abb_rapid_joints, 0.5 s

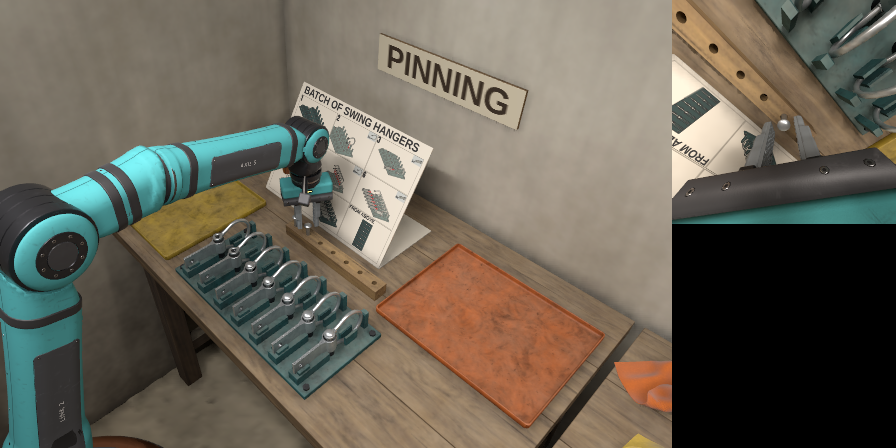R joints -18 12 95 0 73 -52, 735 216 70, 0 0 -100, -94 35 0, 28. Base. Camera 258 -609 900, 42 62 -66, 83 -56 0
MoveAbsJ [-17.8,11.9,94.8,0.0,73.2,-52.0], vmax, fine, tool0;
g_MoveTo 28.4;
Set_base [0.0,0.0,0.0];

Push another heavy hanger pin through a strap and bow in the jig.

MoveAbsJ [-17.7,11.9,95.3,0.2,72.5,-52.1], vmax, fine, tool0;
g_MoveTo 2.3;
Set_base [0.0,-0.1,0.0];
